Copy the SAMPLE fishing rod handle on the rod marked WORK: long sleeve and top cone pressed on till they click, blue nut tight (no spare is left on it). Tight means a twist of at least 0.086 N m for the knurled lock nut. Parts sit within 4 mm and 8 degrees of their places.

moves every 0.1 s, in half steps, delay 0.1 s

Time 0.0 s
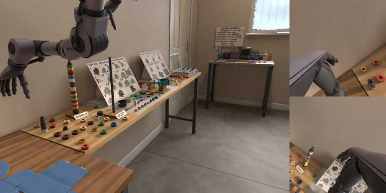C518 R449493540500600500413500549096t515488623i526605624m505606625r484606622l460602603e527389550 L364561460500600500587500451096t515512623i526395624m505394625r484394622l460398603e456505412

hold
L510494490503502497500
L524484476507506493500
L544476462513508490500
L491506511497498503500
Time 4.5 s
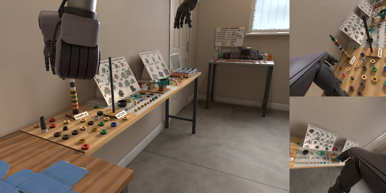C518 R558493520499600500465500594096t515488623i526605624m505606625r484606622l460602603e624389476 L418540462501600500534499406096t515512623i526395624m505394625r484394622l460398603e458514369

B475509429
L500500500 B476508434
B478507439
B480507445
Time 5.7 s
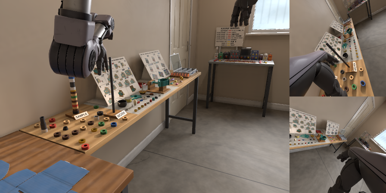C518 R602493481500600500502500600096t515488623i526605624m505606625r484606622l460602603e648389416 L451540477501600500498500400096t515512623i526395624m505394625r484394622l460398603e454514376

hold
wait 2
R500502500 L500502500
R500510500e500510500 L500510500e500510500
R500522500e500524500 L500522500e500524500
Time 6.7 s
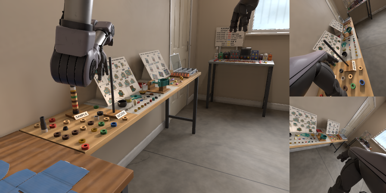C518 R602502481500600500502500600096t515488623i526605624m505606625r484606622l460602603e648399417 L451548477501600500498500400096t515512623i526395624m505394625r484394622l460398603e454523375

R500544500e499542502 L500544500e501542498
R500542500e500542500 L500542500e500542500
R500538500e501540498 L500536500e500540500
R500540500e500542500 L500540500e500542500
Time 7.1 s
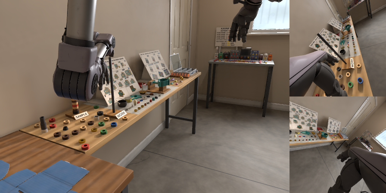C518 R602512481500600500502500600096t515488623i526605624m505606625r484606622l460602603e648408417 L451558477501600500498500400096t515512623i526395624m505394625r484394622l460398603e455532375

R500540500e500540500 L500540500e500540500
R500542500e500542500 L500544500e500542500
R500540500e500542500 L500540500e500542500
R500540500e499542498 L500540500e500542500
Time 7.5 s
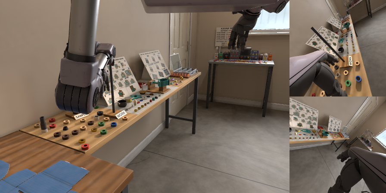C518 R602521481500600500502500600096t515488623i526605624m505606625r484606622l460602603e648417417 L451567477501600500498500400096t515512623i526395624m505394625r484394622l460398603e455541375

R500540500e500540500 L500538500e500542500
R500542500e500542500 L500542500e500542500
R500540500e500542500 L500542500e500542500
R500538500e499540498 L500538500e500540500
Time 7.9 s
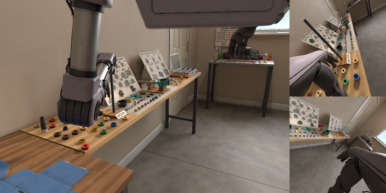C518 R602529481500600500502500600096t515488623i526605624m505606625r484606622l460602603e648426417 L451576477501600500498500400096t515512623i526395624m505394625r484394622l460398603e455549375

R500532500e501538496 L500532500e499540502
R500522500e502528491 L500522500e497534503
hold
hold
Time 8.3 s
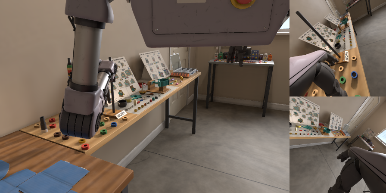C518 R602535481500600500502500600096t515488623i526605624m505606625r484606622l460602603e648432416 L451582477501600500498500400096t515512623i526395624m505394625r484394622l460398603e454556376

hold
R500502500
hold
hold
Lm500507500r500502500
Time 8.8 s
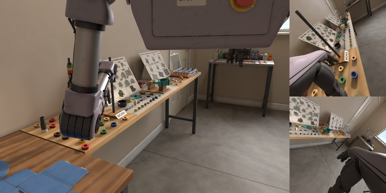C518 R602535481500600500502500600096t515488623i526605624m505606625r484606622l460602603e648431416 L451582477501600500498500400096t515512623i526395624m505394625r484394622l460398603e454556376

Lm500533494r502520501l502508504
Lm500556473r504552487l508536505
Li500501500m500552457r505562457l512560485
Lm500529460r503543447l511554458
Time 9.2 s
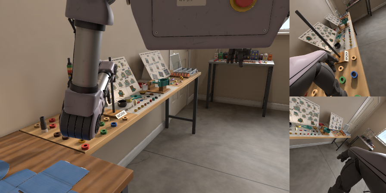C518 R602535481500600500502500600096t515488623i526605624m505606625r484606622l460602603e648431416 L451582477501600500498500400076t515512623i526395625m505448601r488445608l468435608e454556376

Lm500509477r501515459l505528454
Lm500503491l501506472
Lm500500494r500500494l500499490
L499500502t500499500i499506501r500500498l500499496
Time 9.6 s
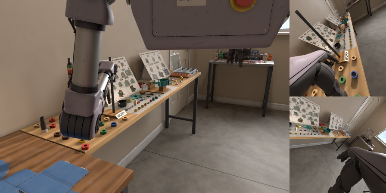C518 R602535481500600500502500600096t515488623i526605624m505606625r484606622l460602603e648431416 L451582477501600500498500400071t515512623i526396624m505457577r489460567l473463562e454556376

L496504509t500495501i499509501
L491508519t500492501i499511501
L484514538500496494500t500490501i499511500
L474520555499494488500t500489500i499511500
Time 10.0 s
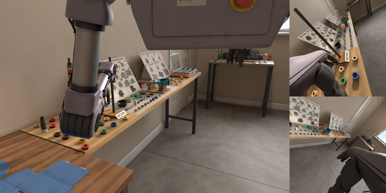C518 R602535481500600500502500600096t515488623i526605624m505606625r484606622l460602603e648431416 L449584482503600499499500400057t515504624i525408626m505456574r489460566l473462560e452555379

L465526574499490482500t500489500i500505500
L460530584499486475500t500489500i500505500
L458532587500484471500t500494500i500503500
L458530585500484471500t500498500
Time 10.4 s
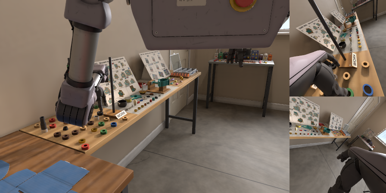C518 R602535481500600500502500600096t515488623i526605624m505606625r484606622l460602603e648431416 L442590499520598499507497400041t515492624i524416626m505456574r489460566l473462560e445551395

L461530582501486473500t500494500i499507500m500500499r500500498l500500498
L465528574502488479500t500501500i500501500m500501500r500500499l500500499
L470526563502490485500t500496500i500504500
L476520553502494491500t499501500i500497500m500500501r500500501l500500501
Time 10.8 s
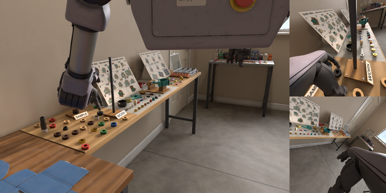C518 R602535481500600500502500600096t515488623i526605624m505606625r484606622l460602603e648431416 L435596515536593501516495401037t515490624i524419626m505457574r489460565l473462559e442544412

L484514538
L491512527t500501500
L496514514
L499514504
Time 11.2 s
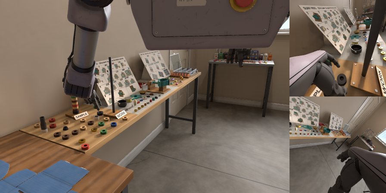C518 R602535481500600500502500600096t515488623i526605624m505606625r484606622l460602603e648431416 L433599521538593502516495401038t515490624i524417626m505456574r489460566l473462559e443540420

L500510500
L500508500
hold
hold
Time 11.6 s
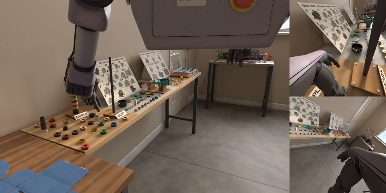C518 R602535481500600500502500600096t515488623i526605624m505606625r484606622l460602603e648431416 L432600521537593502516495401038t515490624i524417626m505456574r489460566l473462559e444540421

hold
L495510495t500497500i500504500
L488522493t500493500i499507500
L486530494t500490500i499510500
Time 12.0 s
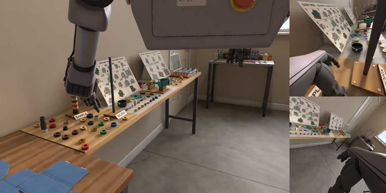C518 R602535481500600500502500600096t515488623i526605624m505606625r484606622l460602603e648431416 L431603520537593502516495401034t515487624i523420626m505456574r489460566l473462559e443540421

L489532497t500490500i499511500
L495526497t500491500i500505500
L499516498t500498500i500505500
L500506500t500498500
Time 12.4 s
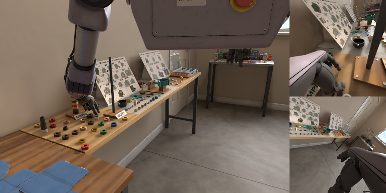C518 R602535481500600500502500600096t515488623i526605624m505606625r484606622l460602603e648431416 L430608520538593502516495401019t515477624i523430626m505456574r489460566l473462559e443539423

L500502500i500504499
Lt500493499i499507498m500500498r500500498l500500498
Lt500489498i499511497m500500497r500500497
Ll500500498
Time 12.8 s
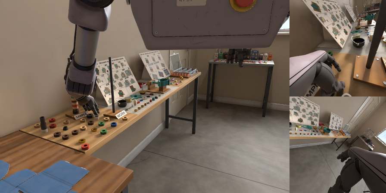C518 R602535481500600500502500600096t515488623i526605624m505606625r484606622l460602603e648431416 L430608520537593502516495401011t516473624i522438624m505456573r489460564l473462558e443539423

L500496500501496502500t500499499i500499500r500500499
L500490500501492504500t500513501i502484502m500500501r500500502l500500501
L504484499500484506500t499521502i502477503m500500503r500500503l500500502
L505478496498478509500t500518502i502481502
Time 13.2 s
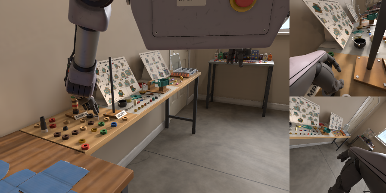C518 R602535481500600500502500600096t515488623i526605624m505606625r484606622l460602603e648431416 L430606520535594504523496403022t515479624i523428625m505456573r489460565l473462558e445541419

L506474492499472511500t500511500
L503474489499470511500
L494478485498472509500
L482480482498478509500t500501500
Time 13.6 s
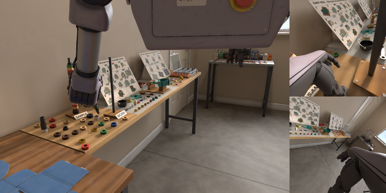C518 R602535481500600500502500600096t515488623i526605624m505606625r484606622l460602603e648431416 L430601518526596510543497410038t515490624i524418626m505456575r489460566l473462559e449547412

L468486476498486507500
L461488472497492505500
L462492477498496501500
L473498487501500498500
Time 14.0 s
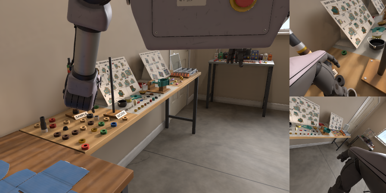C518 R602535481500600500502500600096t515488623i526605624m505606625r484606622l460602603e648431416 L422598512522597510550498413038t515490624i524418626m505456575r489460566l473462559e445547407

L486506494501500498500
L495512497
L500512500
L502508501
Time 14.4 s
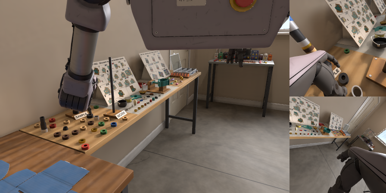C518 R602535481500600500502500600096t515488623i526605624m505606625r484606622l460602603e648431416 L420600512523597511550498413038t515490624i524418626m505456575r489460566l473462559e443547407

hold
hold
hold
L501510502t500497500i500503500
L501522504t500493500i499507500
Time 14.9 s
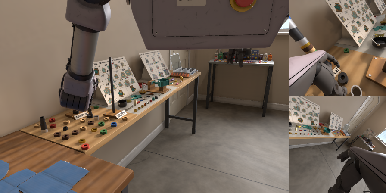C518 R602535481500600500502500600096t515488623i526605624m505606625r484606622l460602603e648431416 L421600512523597511550498413038t515490624i524418626m505456575r489460566l473462559e444547407

L501530504t500490500i499510500
L499530502t500489500i499511500
L498524501t500491500i500505500
L500518500t500501500i500502500
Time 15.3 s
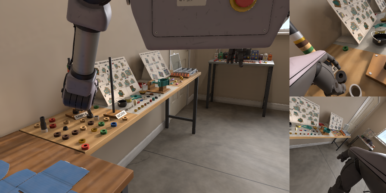C518 R602535481500600500502500600096t515488623i526605624m505606625r484606622l460602603e648431416 L420607512523597510550497413022t515480624i523429626m505456575r489460566l473462559e445547409

Lt500498500i499507499m500500499r500500499
Lt500494499i499512498m500500497r500500497l500500498
Lt501490498i499513497
Lt501489498m500500497r500500497l500500497
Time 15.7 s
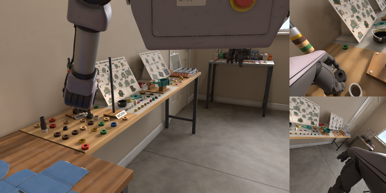C518 R602535481500600500502500600096t515488623i526605624m505606625r484606622l460602603e648431416 L421608513523597511550498413019t515479624i522434626m505456573r489460564l473462558e446547409

Lt501489498i499511497m500500497r500500497
L500492500i499510497m500500497l500500498
L501478498t501490498m500500497r500500497l500500498
L506456492t502494499i500506499m500500497r500499497l500500498
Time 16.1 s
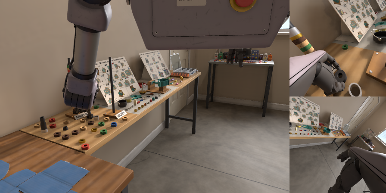C518 R602535481500600500502500600096t515488623i526605624m505606625r484606622l460602603e648431416 L421607512523597510550497413018t514478624i522434625m505456569r489460561l473462556e445547408

L510438485t502496499i500504499m500500497l500499498
L516420475m500500499r500499500
L522404467l500499500
L527398463t501494500m500500501
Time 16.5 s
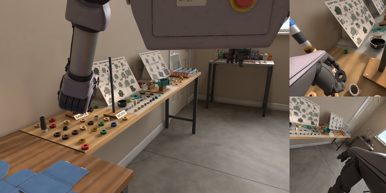C518 R602535481500600500502500600096t515488623i526605624m505606625r484606622l460602603e648431416 L423592508523597511550498413019t515479624i522434626m505456566r488459559l473461553e442549400

L529396465t501490499i499508498
L531396470499502498500t501489498i499510497m500499498r500499498l500499499
L528396475499504498500t501489498i499511497m500500497l500499498
L527394486499508498500t501492499i499509498m500500497r500499498
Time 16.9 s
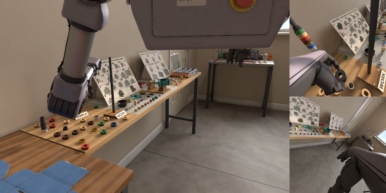C518 R602535481500600500502500600096t515488623i526605624m505606625r484606622l460602603e648431416 L430570501523597511549499413018t514478624i522434625m505456566r488458558l472461553e437548396

L524392497499516498500t502494499i500507498m500500499
L521392515498522499500t502495499i500506499
L519392530498524501500t502496499i500504499m500500502r500501501l500501501
L518396547500524500500t501496499i500503499m500500503r500501502l500501502
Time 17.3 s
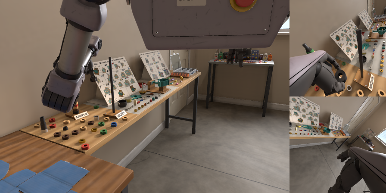C518 R602535481500600500502500600096t515488623i526605624m505606625r484606622l460602603e648431416 L435548501524597508539498408019t515479624i522434626m505456564r488457557l472460552e433542407

L518404557499524498500m500500503r500501503
L522418562499522498500t501495499i500505499m500500503l500500502
L526434561500520500500
L531458551500514500500t501494499
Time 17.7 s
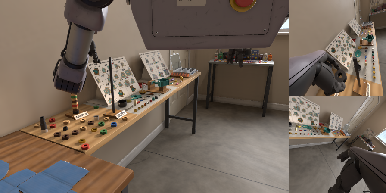C518 R602535481500600500502500600096t515488623i526605624m505606625r484606622l460602603e648431416 L439528513526597504523498403019t515478624i522433626m505456568r488459560l473461554e439533427

L532478539500508500500m500500499
L527492523500504500500l500500499
L520498511
hold
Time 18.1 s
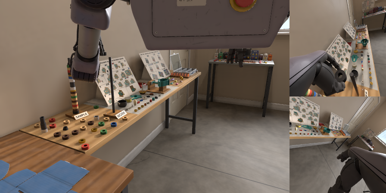C518 R602535481500600500502500600096t515488623i526605624m505606625r484606622l460602603e648431416 L445524520526596502517497402019t515478624i522433626m505456568r488459560l473461554e447530435

L502500501
hold
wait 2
Lt500495500l500500501
hold
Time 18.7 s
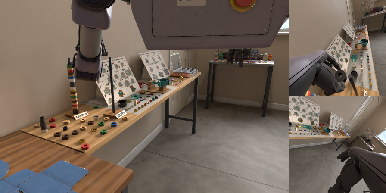C518 R602535481500600500502500600096t515488623i526605624m505606625r484606622l460602603e648431416 L446524521526597502517498402019t515478624i522433626m505456567r488459560l473461554e447530435

L500500500500502500500
hold
hold
L511502501
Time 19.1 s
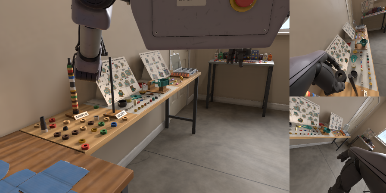C518 R602535481500600500502500600096t515488623i526605624m505606625r484606622l460602603e648431416 L446524521526597502516498401019t514478625i522433626m505456567r488459560l473461555e447530435

L521506500t502496499i500504499m500500501
L527508501t502497499r500500501
L525508501i500503499m500500502l500501501
L519506501i500504499r500501502
